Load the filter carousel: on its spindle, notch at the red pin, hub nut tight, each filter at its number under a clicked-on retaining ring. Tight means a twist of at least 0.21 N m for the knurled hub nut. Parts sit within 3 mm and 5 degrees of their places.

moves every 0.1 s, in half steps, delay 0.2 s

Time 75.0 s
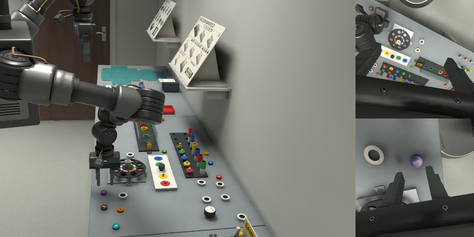C522 R448696534500600501402500481038e488598498 L422582570500600500459500591110e398504630

hold
R499500502
hold
R500508500
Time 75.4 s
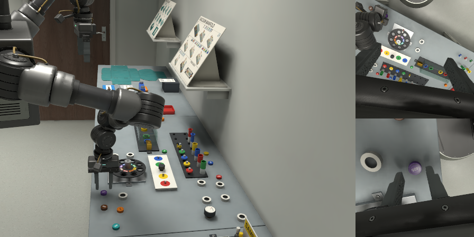C522 R447698533500600500402500481038e488601496 L423582571500600500459500591110e398504630

R500522500
R498528499
R498522499
R500514500
hold
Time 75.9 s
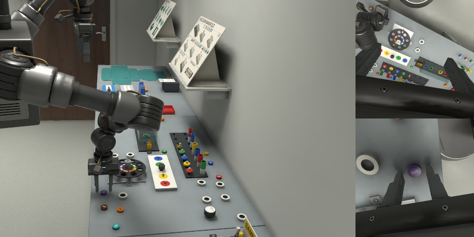C522 R447702533500600500402500481038e487604496 L423582570500600500459500591110e398504630

hold
hold
R500500500500500500483
hold
hold
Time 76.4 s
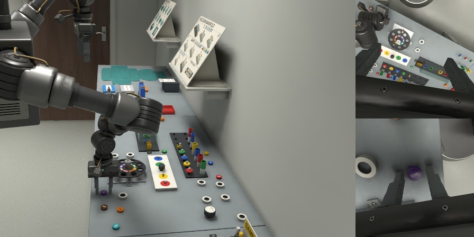C522 R447703533500600500402500481038e487605496 L423582570500600500459500591110e398504630

hold
hold
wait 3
R500482503
R501464506500498500500
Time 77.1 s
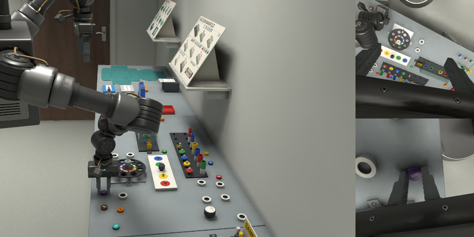C522 R447703533500600500402500481024e487605496 L423582570500600500459500591110e398504630

R504442525500496500500e506450529
R505434546500492500500e503438547
R509442572500492500500
R510462587498492499500
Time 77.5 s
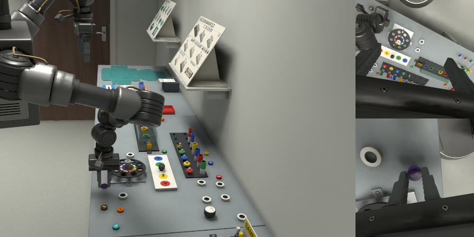C522 R448695536500600501402500479024e488600498 L423582570500600500459500591110e398504630

R512480601500490500500
R512492601500490500500
R512500598500490500500
R512504591500492500500
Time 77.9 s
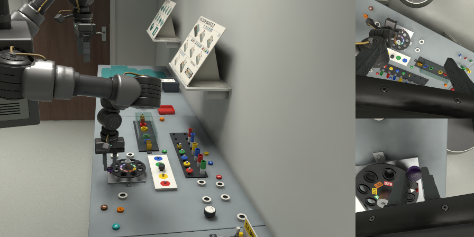C522 R450688557500600500404500472024e484591514 L423582571500600500459500591110e398504630

R509508572
R507510548501498498500
R502508524
hold
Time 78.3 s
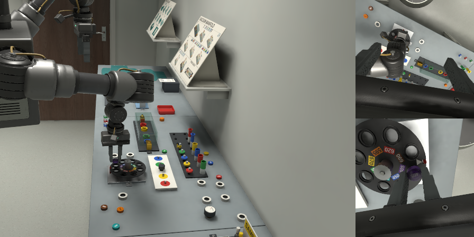C522 R452689571500600500405500468024e479591523 L422582571500600500459500591110e398504630

hold
R501500498
hold
R500506500
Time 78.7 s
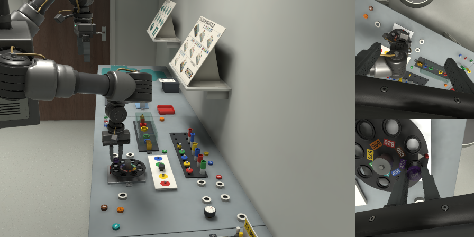C522 R452690573500600500405500468024e477592525 L423582570500600500459500591110e398504630

R499516502
R497522500
R500520500
R500514500
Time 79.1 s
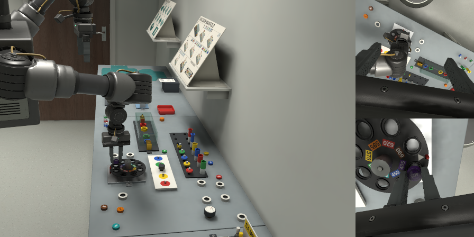C522 R452693573500600500405500468024e477594526 L423582571500600500459500591110e398504630

R500510500e498500503
hold
R500502500
hold
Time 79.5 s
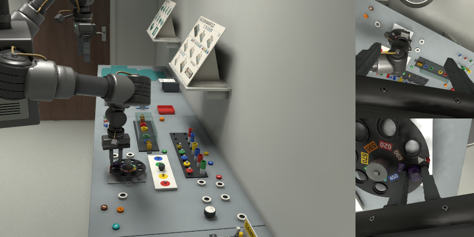C522 R452695573500600500405500468024e476595526 L423582570500600500459500591110e398504630

hold
R500500500500500500507
hold
hold
hold
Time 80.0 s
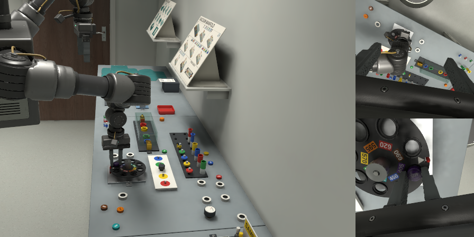C522 R452695573500600500405500468029e476595526 L423582570500600500459500591110e398504630

R500490500
R500468500
R503462475
R511476431
R519496394500500500507
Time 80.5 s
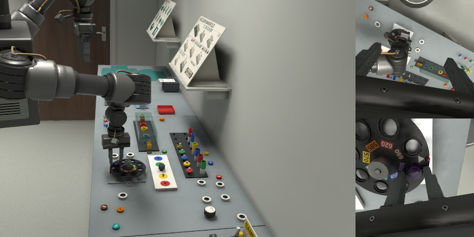C522 R452692573500600500405500468031e477593526 L423582571500600500459500591110e398504630

R521504381e547496406
R520506378
R520506383
R518506384
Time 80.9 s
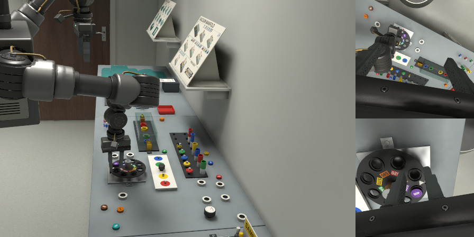C522 R455690555501600501405501468033e485591511 L423582571500600500459500591110e398504630

R518506384
R518506384e517498386
R521508381e511494381
R521508381e503492378
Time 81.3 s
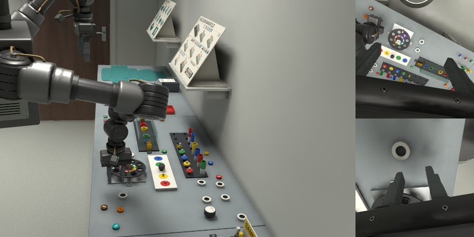C522 R459691531501600501405501468038e491592489 L422582571500600500459500591110e398504630

R521508381
R518510384
R517514386
R515522402e463514378
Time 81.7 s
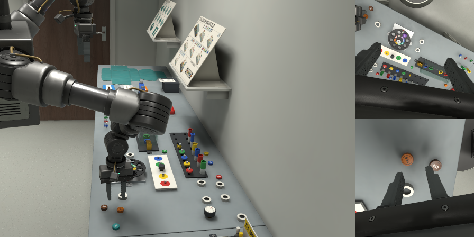C522 R463692507500600501405501468038e492590464 L423582570500600500459500591110e398504630

R513528432e467520413
R509524462e477520453
R504512488
R500502500
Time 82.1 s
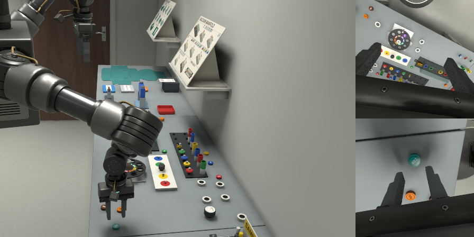C522 R466697487500600501405500468038e486593440 L422582570500600500459500591110e398504630

hold
hold
R498514499
R498526499
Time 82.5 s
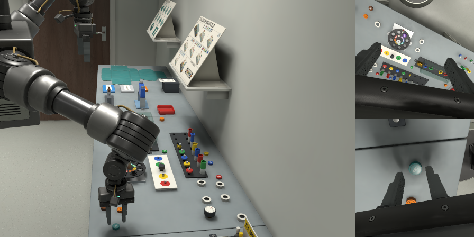C522 R467698486500600500405500468038e485594437 L423582571500600500459500591110e398504630

R497528500
R500518503
hold
R500502500
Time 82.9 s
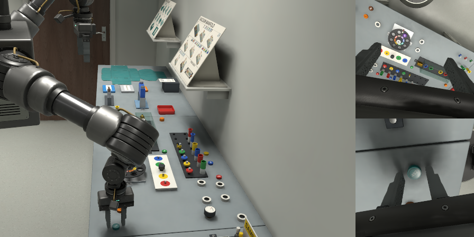C522 R466703486500600500405500468038e484597438 L423582570500600500459500591110e398504630

hold
R498500499500500500483
hold
hold
